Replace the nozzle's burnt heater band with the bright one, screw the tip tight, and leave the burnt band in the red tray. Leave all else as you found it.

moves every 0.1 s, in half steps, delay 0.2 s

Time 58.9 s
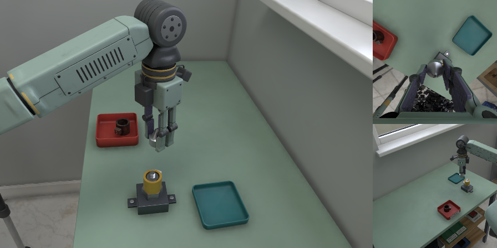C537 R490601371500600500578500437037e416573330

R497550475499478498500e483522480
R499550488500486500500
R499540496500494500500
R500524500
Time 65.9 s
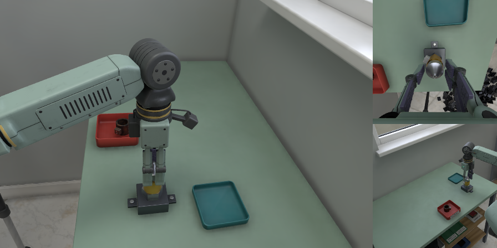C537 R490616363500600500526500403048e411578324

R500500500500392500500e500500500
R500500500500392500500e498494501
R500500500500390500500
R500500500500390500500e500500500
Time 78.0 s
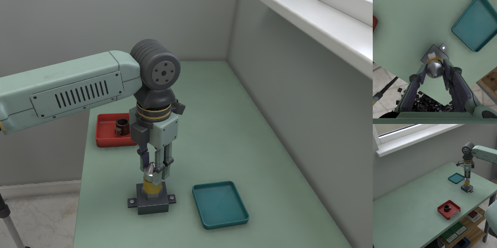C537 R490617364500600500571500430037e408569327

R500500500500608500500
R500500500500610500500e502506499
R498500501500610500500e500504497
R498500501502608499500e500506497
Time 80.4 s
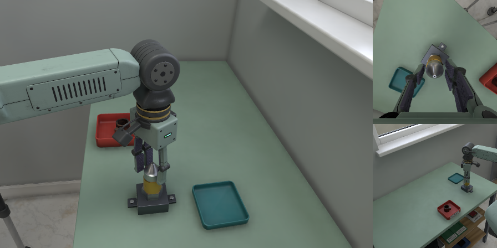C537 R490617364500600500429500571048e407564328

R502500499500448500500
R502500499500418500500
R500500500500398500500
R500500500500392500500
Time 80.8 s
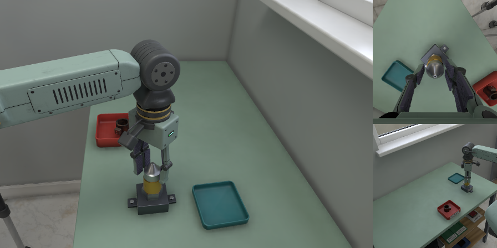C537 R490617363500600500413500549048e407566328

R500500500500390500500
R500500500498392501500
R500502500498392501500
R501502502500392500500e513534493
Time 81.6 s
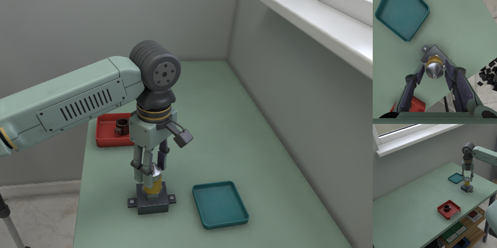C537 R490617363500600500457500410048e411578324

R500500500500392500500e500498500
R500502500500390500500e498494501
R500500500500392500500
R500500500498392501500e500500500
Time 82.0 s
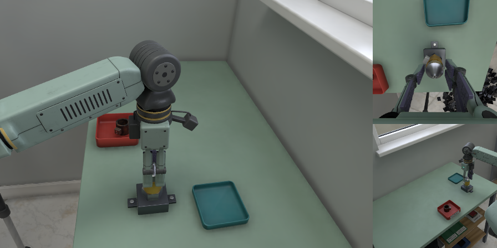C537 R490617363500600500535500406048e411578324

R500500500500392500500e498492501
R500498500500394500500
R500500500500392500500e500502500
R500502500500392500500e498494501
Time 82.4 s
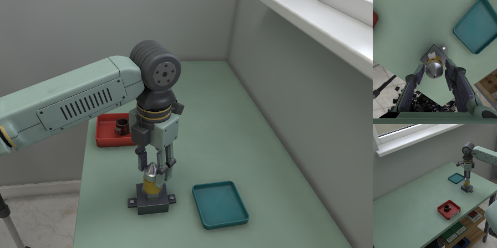C537 R490617363500600500586500449048e411578324

R500500500500390500500
R500498500500392500500e499502498
R500500500500390500500e498496501
R500500500497392500500
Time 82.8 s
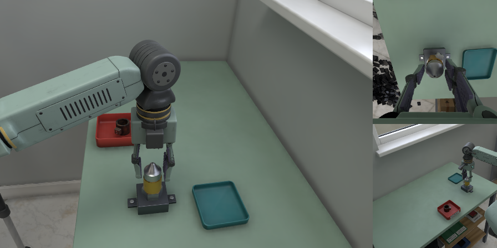C537 R490617363500600500597500525048e411578324

R500500500498390501500e504510499
R500500500500392500500e497496500
R500500500500410500500
R500500500500436500500
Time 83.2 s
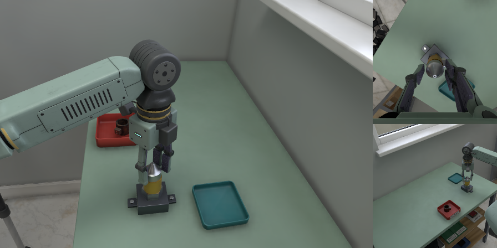C537 R490617363500600500551500586048e412579324

R500500500500464500500
hold
R500500500500496500500
hold
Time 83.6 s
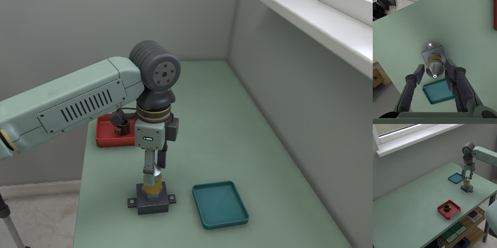C537 R490617363500600500513500599048e412579324

hold
R500500500500502500460
R500500500500502500460
R500500500500500500460
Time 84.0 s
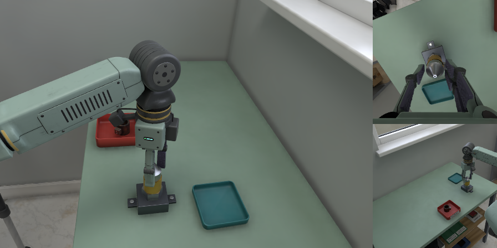C537 R490617363500600500512500599048e412580324

R500500500500500500460
hold
hold
hold
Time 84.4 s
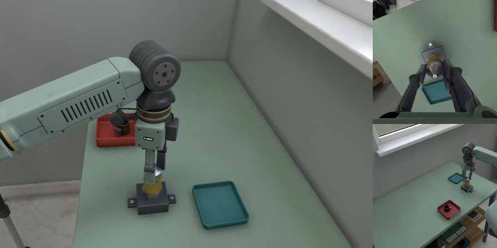C537 R490617363500600500513500599037e412580324

hold
hold
R500500500500510500500
R500500500500524500500
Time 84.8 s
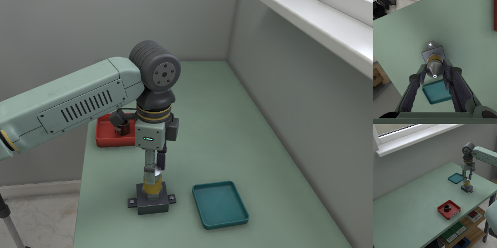C537 R490617363500600500513500599037e412580324

R500500500500552500500
R500500500500582500500e491474504
R500500500500604500500
R500500500500606500500
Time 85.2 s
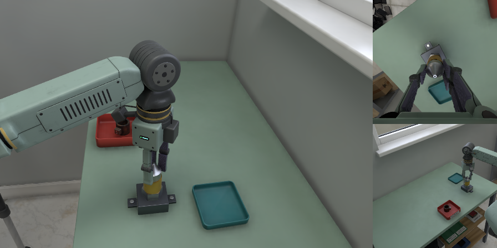C537 R490617363500600500539500592037e411578324

R500500500500608500500
R500500500500608500500
R500500500500610500500
R501500502500610500500e497492502
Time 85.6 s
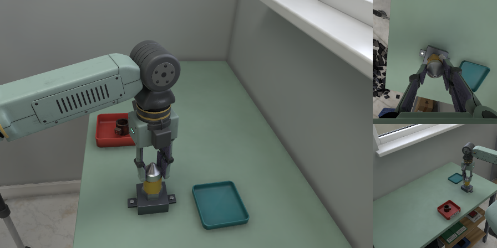C537 R490617363500600500595500530037e409571326

R501500502500610500500
R501500502500608500500e502506499
R503500500499608498500
R503500500499610498500e500506497
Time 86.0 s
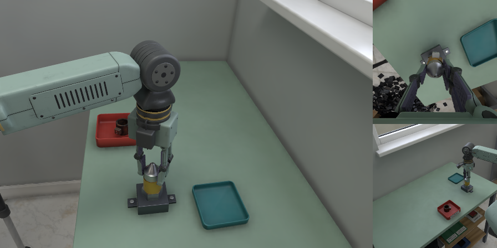C537 R490617363500600500593500463037e408569327

R502500499500610497500e499506496
R502500499500610497500
R502500499499608498500e500500500
R502498499500610500500
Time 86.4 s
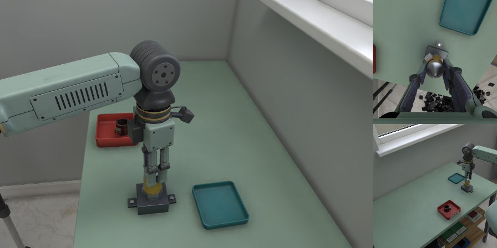C537 R489617363500600500530500405037e408569326

R502498499500608500500e503502500
R502498499499608498500e502504499
R502498499499606498500
R502498499500608500500e503502500
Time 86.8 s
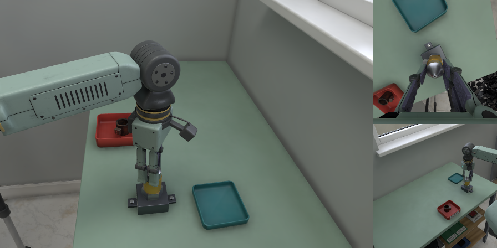C537 R490617364500600500463500407037e408569326

R502498499500608500500
R502498499500608500500e501498502
R502498499499610498500e500500500
R502498499499608498500e498498501
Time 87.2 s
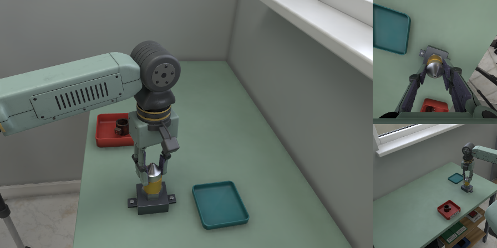C537 R490617364500600500405500470037e408569327

R502498499500608500500e503502500
R500498497500608500500
R500498500500594497500e495486504
R500500500500568497500
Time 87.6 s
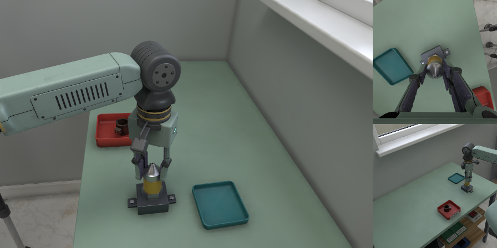C537 R490617363499600500406499535037e408570327

R500500500501540502500
hold
hold
R503500500500502500533
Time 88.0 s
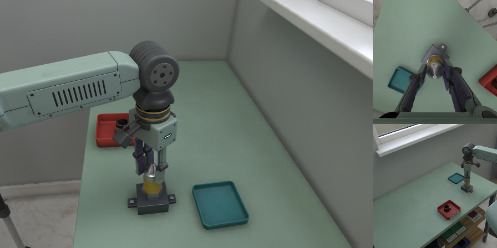C537 R489617363500600500429500570037e407567327

hold
hold
R500500500
hold
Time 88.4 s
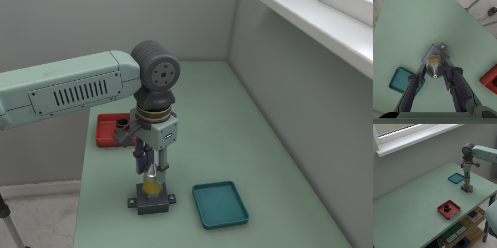C537 R490617363500600500429500571047e408567327

hold
hold
hold
hold
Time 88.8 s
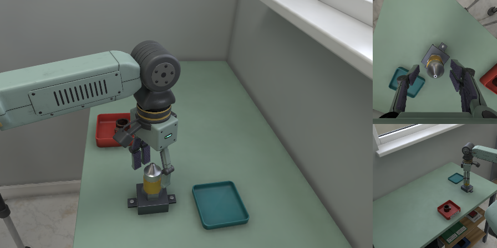C537 R490617363500600500429500571070e408567327

R500486500
R500466500
R495444504
R491430504
R471426508e490486503
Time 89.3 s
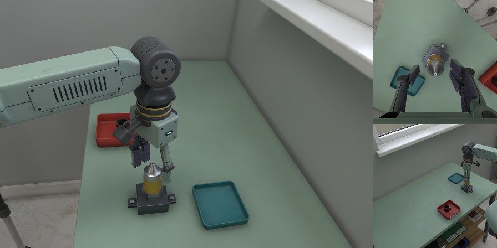C537 R490614363500600500429500571070e407566328

R453428514e483502490
R443438517e479506485
R445450515e481504487
R453464514e487508489
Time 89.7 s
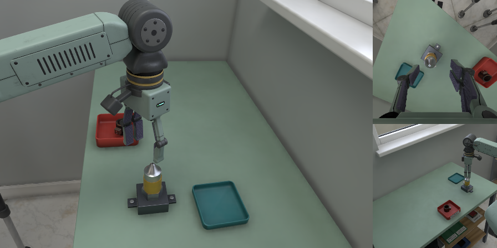C537 R484599365501600500429500571070e405562329

R463474510e491508491
R477486506e495504496
R490494503
hold
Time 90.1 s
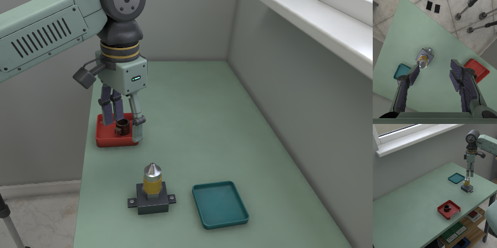C537 R474590368501600500429501571070e401563326

hold
hold
hold
hold
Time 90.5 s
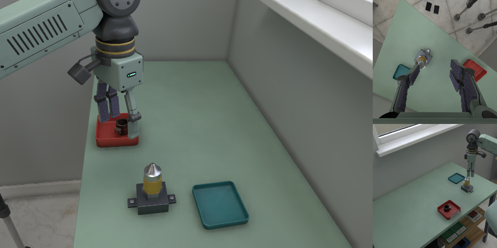C537 R473590368500600500429500571070e401563326

hold
hold
hold
hold
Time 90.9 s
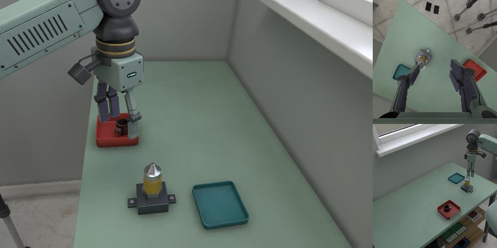C537 R473590368500600500429500571070e401563326

hold
hold
hold
hold
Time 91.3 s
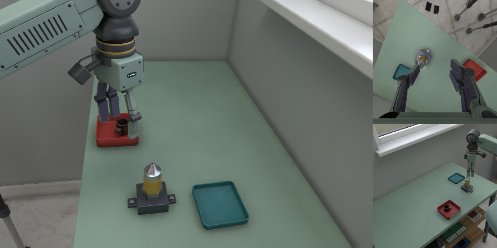C537 R473590368500600500429500571070e401563326

done
